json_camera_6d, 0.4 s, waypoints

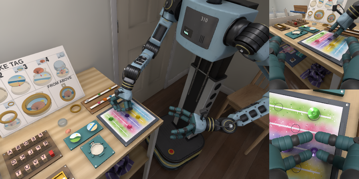R -89 117 863, -35 92 17, -83 -39 39, 2, tips 19 -9 109, 19 9 108, -19 11 109, -19 -11 108. L 166 142 719, -99 -4 10, 10 -64 76, 112, tips 19 66 131, 19 -66 131, -19 -66 131, -19 66 131. Base. Camera 1500, 4 -75 -66
{"right": {"position": [-0.089, 0.117, 0.863], "rotation": [-0.428, 0.004, -0.904, -0.832, -0.394, 0.392], "gripper": 0.002, "thumb": [0.019, -0.009, 0.109], "index": [0.019, 0.009, 0.108], "middle": [-0.019, 0.011, 0.109], "ring": [-0.019, -0.011, 0.108]}, "left": {"position": [0.166, 0.142, 0.719], "rotation": [-0.030, -0.765, -0.643, 0.104, -0.642, 0.759], "gripper": 0.112, "thumb": [0.019, 0.066, 0.131], "index": [0.019, -0.066, 0.131], "middle": [-0.019, -0.066, 0.131], "ring": [-0.019, 0.066, 0.131]}, "base": [0.000, 0.000, 0.000]}

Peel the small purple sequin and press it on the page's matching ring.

{"right": {"position": [-0.091, 0.100, 0.857], "rotation": [-0.437, -0.009, -0.899, -0.822, -0.402, 0.404], "gripper": 0.015, "thumb": [0.019, -0.015, 0.109], "index": [0.019, 0.015, 0.109], "middle": [-0.019, 0.017, 0.109], "ring": [-0.019, -0.016, 0.109]}, "left": {"position": [0.166, 0.142, 0.719], "rotation": [-0.030, -0.765, -0.643, 0.104, -0.642, 0.759], "gripper": 0.112, "thumb": [0.019, 0.066, 0.131], "index": [0.019, -0.066, 0.131], "middle": [-0.019, -0.066, 0.131], "ring": [-0.019, 0.066, 0.131]}, "base": [0.000, 0.000, 0.000]}
